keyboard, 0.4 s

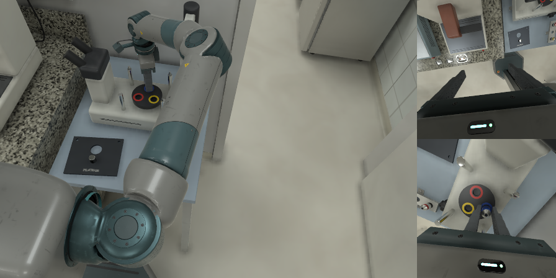R -151 909 838, 0 100 0, -25 0 97, 31. L -641 521 562, 0 100 0, 99 0 -14, 128. Base. Camera 1032, 7 83 55, 100 -8 0

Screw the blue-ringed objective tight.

R> s1 q48
